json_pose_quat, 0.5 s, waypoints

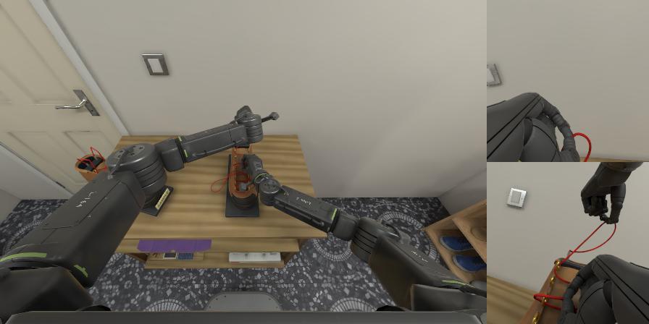R 597 6 150, 52 50 -69, 82 -8 56, 0, tips 13 34 90, 16 41 91, 6 38 53, -8 36 47, -18 35 43. L 700 -35 289, 53 -30 -79, -80 -50 -33, 0, tips 14 -34 90, 17 -41 91, 5 -38 53, -9 -36 47, -18 -35 43. Base. Head 0 50. Camera 132 0 719, 64 0 -77, 0 -100 0
{"right": {"position": [0.597, 0.006, 0.150], "rotation": [0.024, 0.621, 0.677, 0.395], "gripper": 0.000, "thumb": [0.013, 0.034, 0.090], "index": [0.016, 0.041, 0.091], "middle": [0.006, 0.038, 0.053], "ring": [-0.008, 0.036, 0.047], "little": [-0.018, 0.035, 0.043]}, "left": {"position": [0.700, -0.035, 0.289], "rotation": [0.009, -0.806, 0.498, -0.321], "gripper": 0.000, "thumb": [0.014, -0.034, 0.090], "index": [0.017, -0.041, 0.091], "middle": [0.005, -0.038, 0.053], "ring": [-0.009, -0.036, 0.047], "little": [-0.018, -0.035, 0.043]}, "base": [0.000, 0.000, 0.000], "head": [0.001, 0.874]}

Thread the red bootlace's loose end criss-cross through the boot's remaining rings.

{"right": {"position": [0.600, 0.007, 0.138], "rotation": [0.093, 0.618, 0.713, 0.319], "thumb": [0.016, 0.043, 0.085], "index": [0.018, 0.032, 0.085]}, "left": {"position": [0.706, -0.041, 0.299], "rotation": [0.012, -0.805, 0.490, -0.335], "thumb": [0.016, -0.044, 0.085], "index": [0.019, -0.032, 0.084]}, "head": [-0.001, 0.873]}
